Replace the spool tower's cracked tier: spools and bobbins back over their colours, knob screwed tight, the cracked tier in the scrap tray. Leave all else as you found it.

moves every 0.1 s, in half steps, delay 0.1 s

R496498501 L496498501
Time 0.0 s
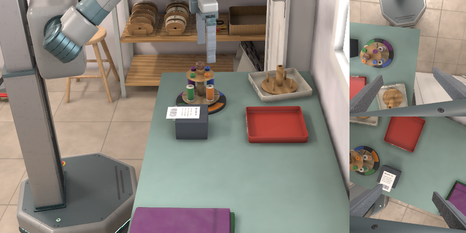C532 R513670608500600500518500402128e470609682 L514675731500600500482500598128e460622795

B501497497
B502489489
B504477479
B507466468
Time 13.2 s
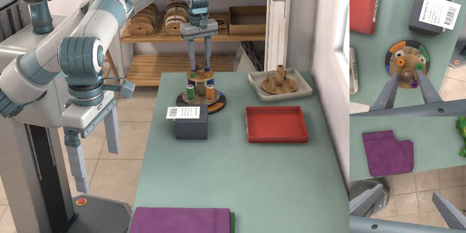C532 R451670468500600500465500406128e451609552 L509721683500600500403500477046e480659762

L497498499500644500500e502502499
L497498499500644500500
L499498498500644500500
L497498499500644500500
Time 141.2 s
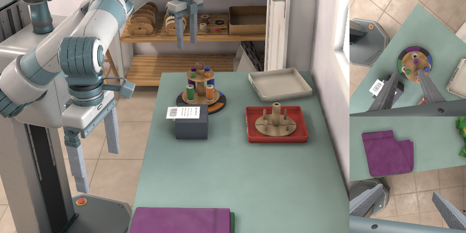C532 R451670468500600500465500406128e451609552 L498698683500600500575500567052e479653762

hold
hold
hold
hold
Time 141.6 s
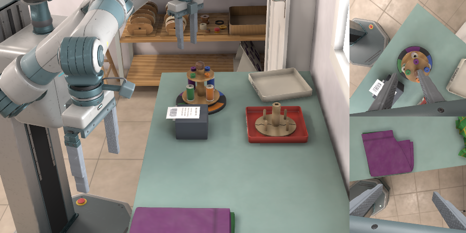C532 R451670468500600500465500406128e451609552 L498698683500600500575500567052e479653762

hold
hold
hold
hold
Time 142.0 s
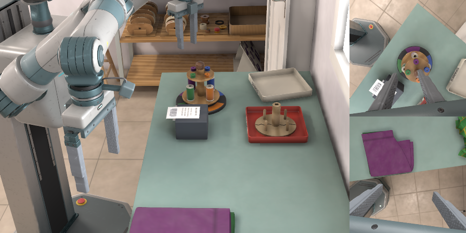C532 R451670468500600500465500406128e451609552 L498698683500600500575500567052e479653762

done
